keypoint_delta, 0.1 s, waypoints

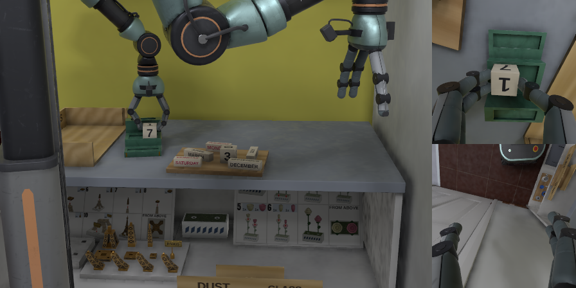R 258 231 1044, 0 100 0, -20 0 98, 126, tips 0 -75 146, 12 74 147, -12 74 147. L -198 446 1696, -1 100 1, -100 -1 -8, 35, tips 0 27 145, 12 -25 146, -12 -25 146. Base. Camera 519, 0 29 96, 100 1 0

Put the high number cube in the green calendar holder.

R500500499500500500500500500 L499499500515500502486500500t500486496i500510497m500510497 B500500499
